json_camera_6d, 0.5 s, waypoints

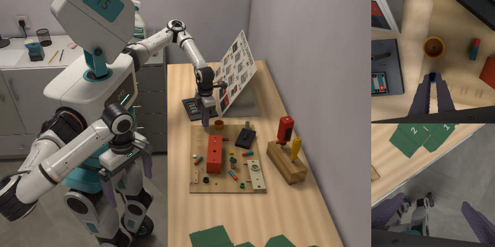R -158 187 1020, 3 77 64, -65 50 -57, 128. L 91 -4 1635, 3 77 64, 32 60 -73, 13. Base. Camera 1094, -3 -77 -64
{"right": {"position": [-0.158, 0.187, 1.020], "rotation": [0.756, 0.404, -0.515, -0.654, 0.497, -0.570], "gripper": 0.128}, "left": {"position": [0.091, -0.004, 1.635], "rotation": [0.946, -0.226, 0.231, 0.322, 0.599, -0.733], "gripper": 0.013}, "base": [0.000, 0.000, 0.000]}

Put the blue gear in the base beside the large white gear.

{"right": {"position": [-0.159, 0.187, 1.020], "rotation": [0.756, 0.403, -0.515, -0.654, 0.497, -0.570], "gripper": 0.128}, "left": {"position": [0.062, -0.071, 1.687], "rotation": [0.799, -0.403, 0.447, 0.601, 0.500, -0.624], "gripper": 0.007}, "base": [0.000, 0.000, 0.000]}
